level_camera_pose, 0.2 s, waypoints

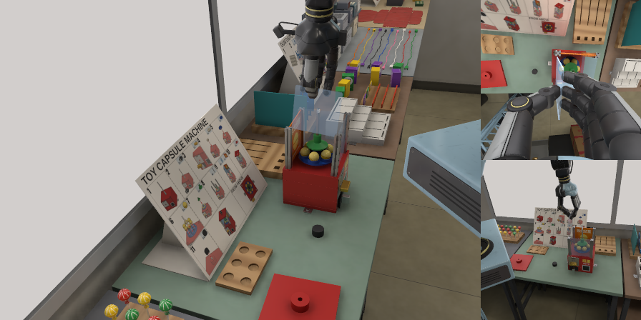R 154 417 1008, -1 99 14, 38 -12 92, 0, tips 0 -11 175, 30 9 177, 0 9 178, -30 9 178. Camera 785, -3 52 85, 100 7 0
R538604502499599514538488592000t500500500i500500500m500500500r500500500

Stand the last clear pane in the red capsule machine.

R536605503504599511537488592000t500523487i500488494m500487494r500486494
